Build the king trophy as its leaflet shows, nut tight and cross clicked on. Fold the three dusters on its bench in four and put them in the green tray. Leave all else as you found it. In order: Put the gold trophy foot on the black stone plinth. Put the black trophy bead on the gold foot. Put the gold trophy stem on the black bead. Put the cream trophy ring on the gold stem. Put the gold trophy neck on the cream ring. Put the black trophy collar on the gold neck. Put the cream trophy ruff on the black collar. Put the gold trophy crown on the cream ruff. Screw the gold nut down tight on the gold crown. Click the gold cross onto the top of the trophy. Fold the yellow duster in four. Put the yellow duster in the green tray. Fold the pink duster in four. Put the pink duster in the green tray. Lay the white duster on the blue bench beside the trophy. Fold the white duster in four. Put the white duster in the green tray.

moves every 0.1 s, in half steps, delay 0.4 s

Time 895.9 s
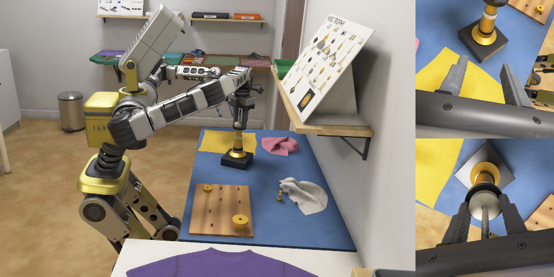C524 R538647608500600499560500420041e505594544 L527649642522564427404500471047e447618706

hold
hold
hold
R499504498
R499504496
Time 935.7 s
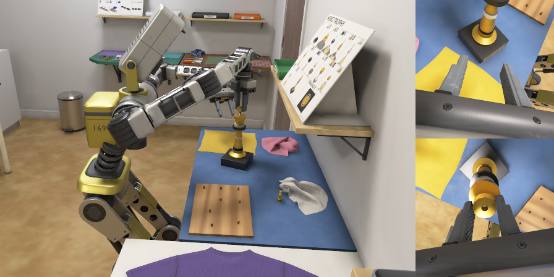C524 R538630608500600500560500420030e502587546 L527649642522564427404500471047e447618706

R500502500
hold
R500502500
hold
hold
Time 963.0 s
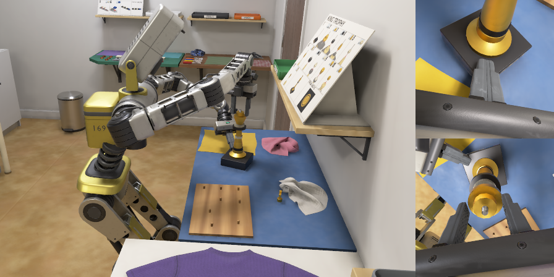C524 R537635608499600499597500475048e505594546 L534680620523563426404501471000e464628701

hold
hold
R502502499500500500495
hold
R502500499501500502495
hold
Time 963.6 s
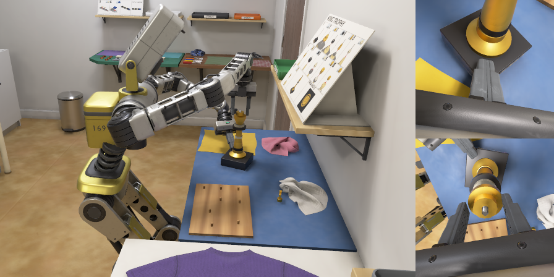C524 R537635608500600499600500495048e505594546 L534680620523563426404501471000e464628701

R501502502500500500495
R501502502
R503502501498500501495
hold
R500500500500500500495
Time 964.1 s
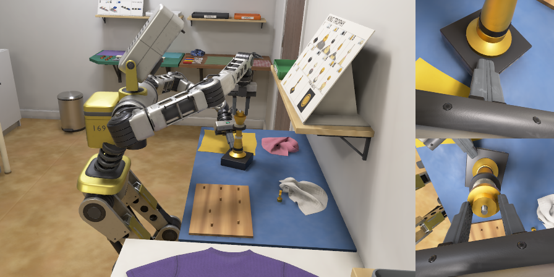C524 R537635608500600499600500495033e505594545 L534680620523563426404501471000e464628701

hold
R500500500500500500495
R501500502500500500504
hold
hold
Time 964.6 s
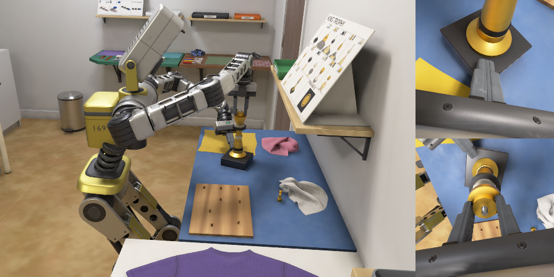C524 R538635608500600499600500495031e505594546 L534680620523563426404501471000e464628701

hold
R500500500500518500500
R500500500500550500500
R500500500500572500500
R503500501500578500500
R503500501500580500500
R503500501500580500500
R503500501500580500500
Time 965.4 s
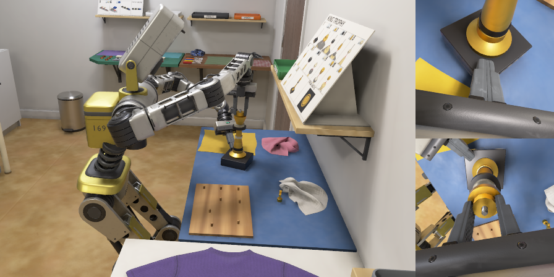C524 R537635608499600499590500457031e505594546 L534680620523563426404501471000e464628701

R503500501500578500500
R502500499500578500500
R502500499500580500500
R502500499500580500500
R503500501500578500500
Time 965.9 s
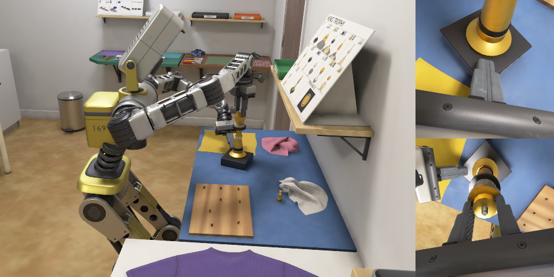C524 R537635608499600500537500407031e504593545 L534680620523563426404501471000e464628701

R503500501500578500500
R503500501500580500500
R502500499500580500500
R502500499500578500500
R502500499498578501500
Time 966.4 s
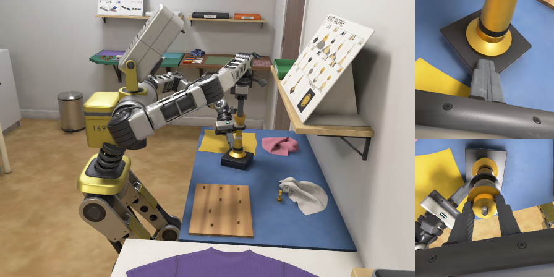C524 R537635608500600501464501407031e504591545 L534680620523563426404501471000e464628701

R502500499498580501500
R500500500500580500500
R502500499500578500500
R502500499500578500500
R501500502500562500500
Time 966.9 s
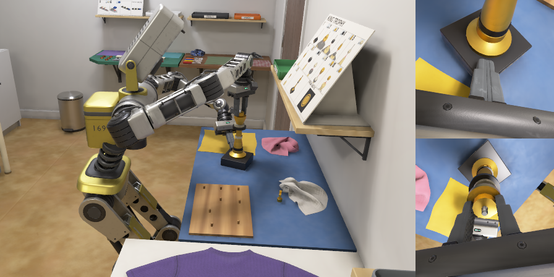C524 R538635608500600501410501456031e503589545 L534680620523563426404501471000e464628701

R501500502500530500500
hold
hold
R501500502500500500517
hold
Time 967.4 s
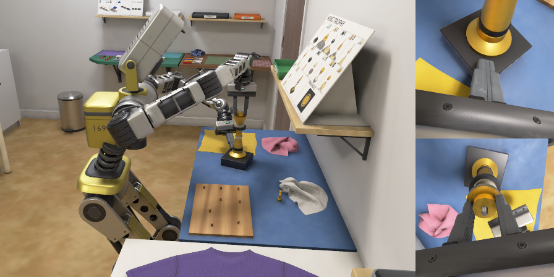C524 R538635608501600501400501505031e502588545 L534680620523563426404501471000e464628701

hold
R502502499
hold
hold
hold
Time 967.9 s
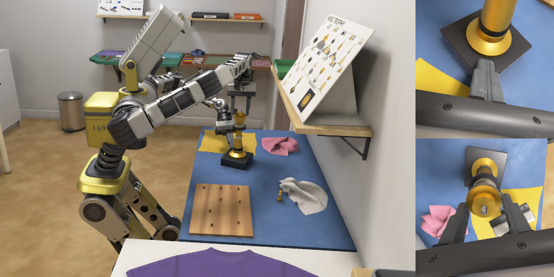C524 R537635608501600501400501505048e502588545 L534680620523563426404501471000e464628701

R502502499500474500500
R502502499500426500500
R501502502500392500500
R501500502500382500500
R501500502500382500500
R502502499500382500500
R503502501500380500500
R503500501500382500500
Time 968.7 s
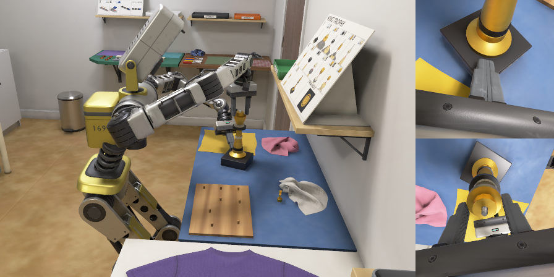C524 R537635608500600501420501440048e504590544 L534680620523563426404501471000e464628701

R500500500500382500500
R500502500500382500500
R502502499500380500500
R503502501500380500500
R501500502500382500500
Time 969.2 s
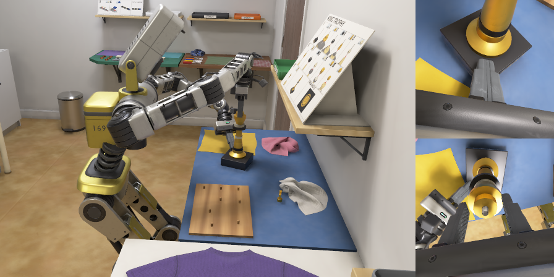C524 R537635608499600501520501402048e504593545 L534680620523563426404501471000e464628701

R500500500500382500500
R502502499500408500500
R502502499500456500500
hold
R503500501
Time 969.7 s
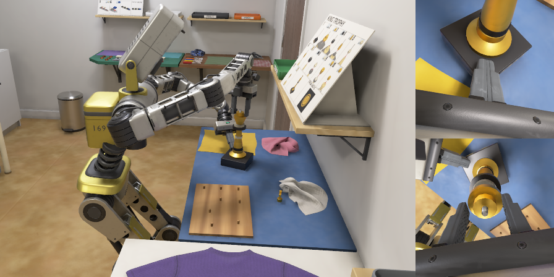C524 R537635608499600499593500464048e505595546 L534680620523563426404501471000e464628701

hold
hold
hold
R502502499500500500495
hold
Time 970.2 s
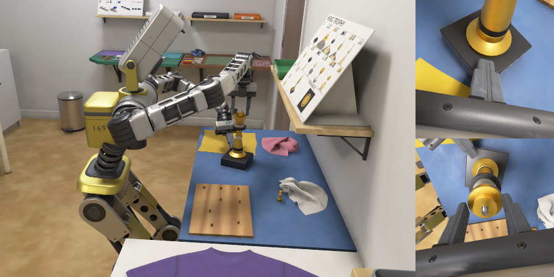C524 R538635608500600499600500494048e505595546 L534680620523563426404501471000e464628701

R503502501500500500495
hold
R501500502500500500495
R500500500
R500500500501500502495
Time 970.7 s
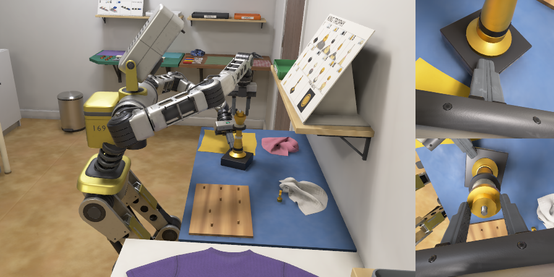C524 R538635608500600499600500494037e505595546 L534680620523563426404501471000e464628701

hold
R502502499500500500495
hold
R502502499498500501495
R503502501498500501504
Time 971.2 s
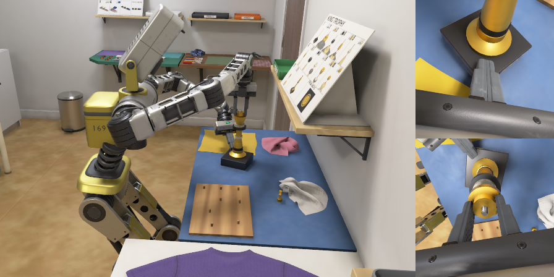C524 R538635608500600499600500494031e505595546 L534680620523563426404501471000e464628701

hold
hold
R502502499500506500500
R502502499500534500500
R502502499500562500500
R503502501500576500500
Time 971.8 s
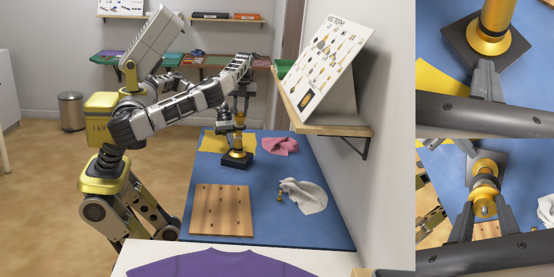C524 R538635608499600499600501494031e505595546 L534680620523563426404501471000e464628701

R503502501500578500500
R503500501500578500500
R501500502500580500500
R501500502500580500500
R501500502500578500500
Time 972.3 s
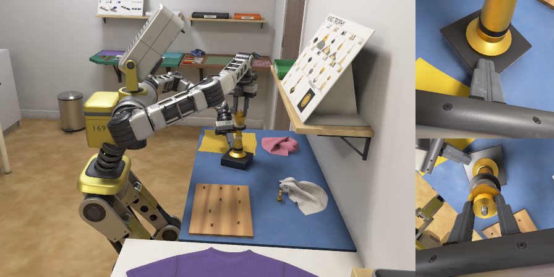C524 R538635608499600500578501438031e505594546 L534680620523563426404501471000e464628701

R501500502500578500500
R503500501500578500500
R503500501500580500500
R501500502500580500500
R501500502498578501500
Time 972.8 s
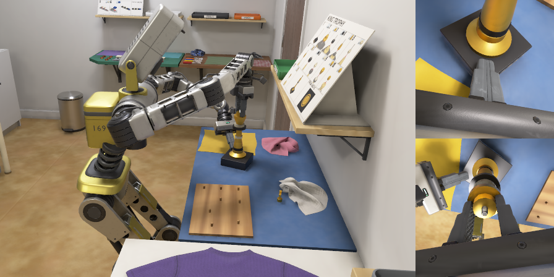C524 R538635608499600501515501401031e505593545 L534680620523563426404501471000e464628701

R501500502498578501500
R500500500500580500500
R500500500500580500500
R500500500500578500500
R503500501500578500500
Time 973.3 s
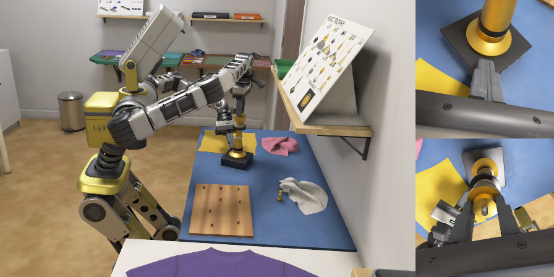C524 R538635608500600501450501413031e504591545 L534680620523563426404501471000e464628701

R503500501500578500500
R503500501500580500500
R500500500500574500500
R500500500500546500500
hold
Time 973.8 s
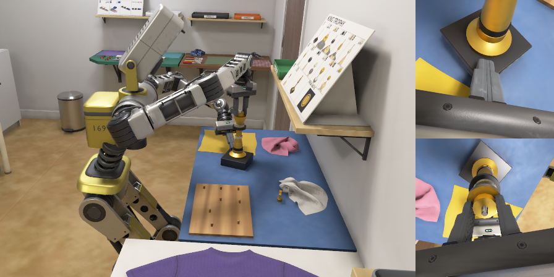C524 R538635608501600501405501470031e503589544 L534680620523563426404501471000e464628701

hold
hold
R500500500500500500517
hold
hold
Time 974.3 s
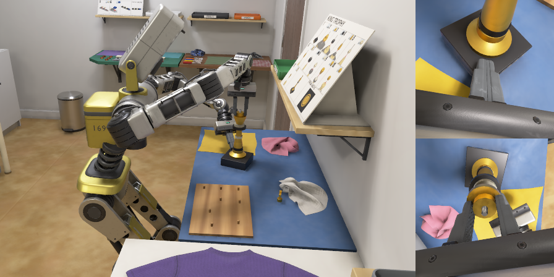C524 R538635608501600501400501505031e503588544 L534680620523563426404501471000e464628701

R503502501
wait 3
R502502499500474500500
R503500501500426500500
R503500501500392500500
R501502502500382500500
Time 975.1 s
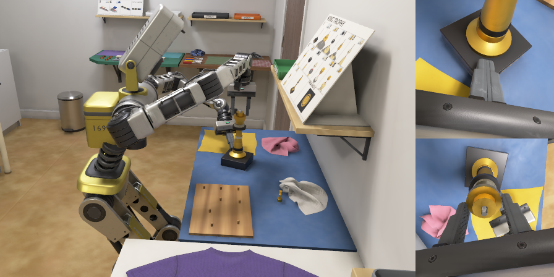C524 R537635608501600501400501506048e503588544 L534680620523563426404501471000e464628701

R500502500500382500500
R500500500500382500500
R503502501500382500500
R503502501500380500500
R503500501500380500500
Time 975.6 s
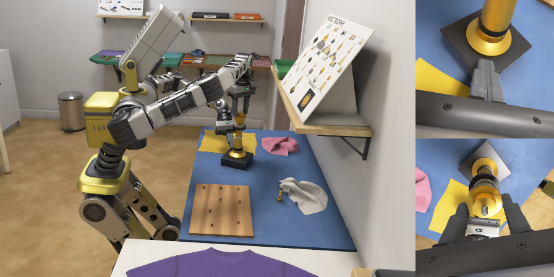C524 R537635608500600501436501424048e504591544 L534680620523563426404501471000e464628701

R500500500500382500500
R500502500500382500500
R502502499500382500500
R502502499500382500500
R501500502500380500500
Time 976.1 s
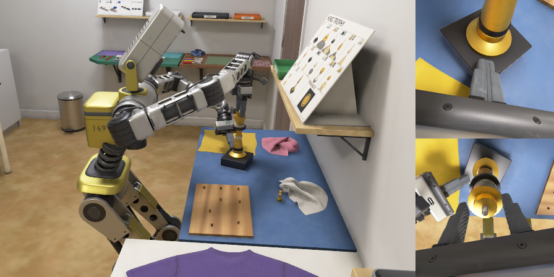C524 R537635608499600500541501409048e505594545 L534680620523563426404501471000e464628701

R503502501500408500500
R503502501500456500500
hold
R500500500
hold
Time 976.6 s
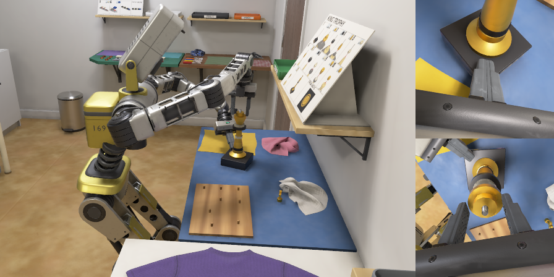C524 R538635608499600499600500493048e505595546 L534680620523563426404501471000e464628701

hold
hold
R503502501500500500495
hold
R500502500501500502495
hold
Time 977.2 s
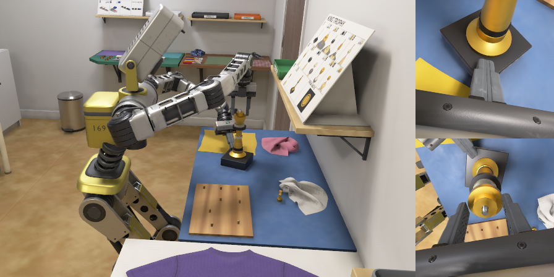C524 R537635608500600499600500494048e505595546 L534680620523563426404501471000e464628701

R503500501500500500495
R503500501
R501500502498500501495
hold
R500502500500500500495
